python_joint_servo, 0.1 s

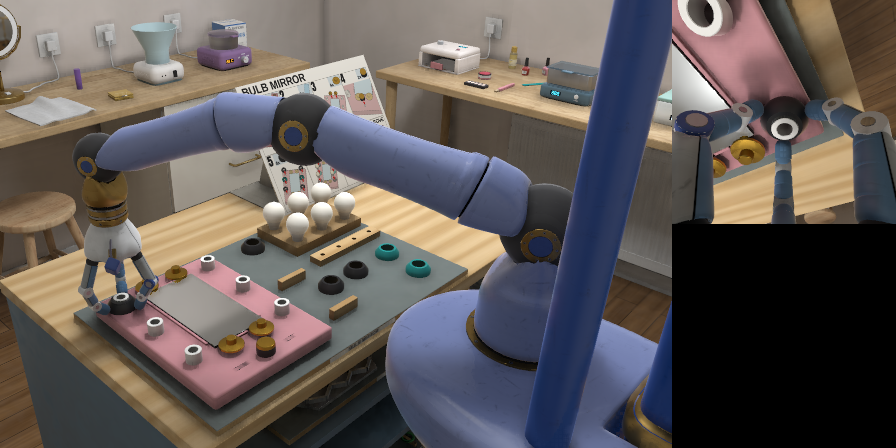R joints -25 69 9 42 -9 70 1, 603 303 55, 0 0 -100, 86 51 0, 45, tips 0 -31 146, 26 16 146, -27 15 146. Torso joints 572. Base. Camera -315 753 696, 61 -64 -46, -72 -69 1
arm.servo_j([-0.438, 1.203, 0.158, 0.734, -0.150, 1.230, 0.014])
arm.gripper.move(0.045)
arm.move_thumb(0.000, -0.031, 0.146)
arm.move_index(0.026, 0.016, 0.146)
arm.move_middle(-0.027, 0.015, 0.146)
torso.move(0.572)
base.move(0.000, 0.000, 0.000)

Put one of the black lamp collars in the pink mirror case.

arm.servo_j([-0.422, 1.139, 0.159, 0.800, -0.147, 1.227, 0.008])
arm.gripper.move(0.058)
arm.move_thumb(0.000, -0.037, 0.146)
arm.move_index(0.031, 0.018, 0.146)
arm.move_middle(-0.032, 0.018, 0.146)
